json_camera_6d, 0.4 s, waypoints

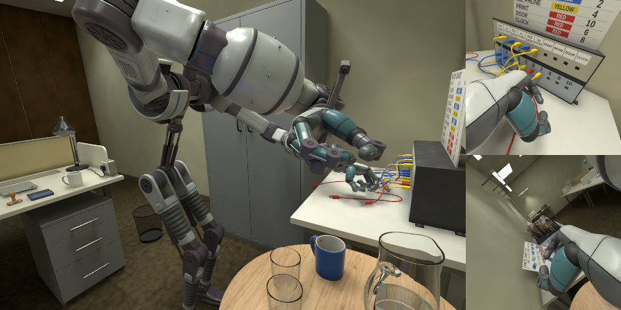R 170 9 300, 36 52 -77, -93 15 -33, 7, tips 24 39 133, 26 78 135, 9 54 93. L 555 151 942, 16 84 -52, -99 11 -12, 9, tips 24 -38 133, 27 -79 135, 8 -55 93. Base. Camera 1251, -7 -97 -24
{"right": {"position": [0.170, 0.009, 0.300], "rotation": [0.058, -0.838, -0.542, -0.931, 0.151, -0.333], "gripper": 0.007, "thumb": [0.024, 0.039, 0.133], "index": [0.026, 0.078, 0.135], "middle": [0.009, 0.054, 0.093]}, "left": {"position": [0.555, 0.151, 0.942], "rotation": [0.046, -0.533, -0.845, -0.987, 0.108, -0.122], "gripper": 0.009, "thumb": [0.024, -0.038, 0.133], "index": [0.027, -0.079, 0.135], "middle": [0.008, -0.055, 0.093]}, "base": [0.000, 0.000, 0.000]}

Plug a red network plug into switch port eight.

{"right": {"position": [0.170, 0.010, 0.300], "rotation": [0.058, -0.838, -0.543, -0.931, 0.151, -0.333], "gripper": 0.007, "thumb": [0.024, 0.039, 0.133], "index": [0.026, 0.078, 0.135], "middle": [0.009, 0.054, 0.092]}, "left": {"position": [0.557, 0.152, 0.941], "rotation": [-0.213, -0.524, -0.825, -0.969, 0.006, 0.246], "gripper": 0.009, "thumb": [0.024, -0.037, 0.133], "index": [0.026, -0.080, 0.135], "middle": [0.008, -0.054, 0.093]}, "base": [0.000, 0.000, 0.000]}
